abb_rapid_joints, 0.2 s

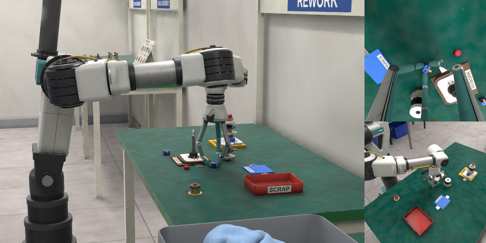R joints 104 13 -104 80 -82 79 126, 554 76 16, 0 0 -100, -51 86 0, 20, tips 0 -11 200, 16 8 200, -18 9 201. Torso joints 249. Camera -47 -1779 533, 25 95 -19, 97 -26 0
MoveAbsJ [104.3,12.6,-104.1,80.4,-81.5,78.8,125.7], vmax, fine, tool0;
g_MoveTo 19.7;
Set_thumb [0.0,-10.7,199.6];
Set_index [16.2,8.1,200.1];
Set_middle [-17.6,9.3,201.0];
Set_torso [249.4];

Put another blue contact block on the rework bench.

MoveAbsJ [105.4,12.8,-103.4,80.6,-80.7,80.0,125.6], vmax, fine, tool0;
g_MoveTo 24.8;
Set_thumb [0.0,-14.8,199.6];
Set_index [18.0,9.8,200.0];
Set_middle [-20.1,10.9,200.5];
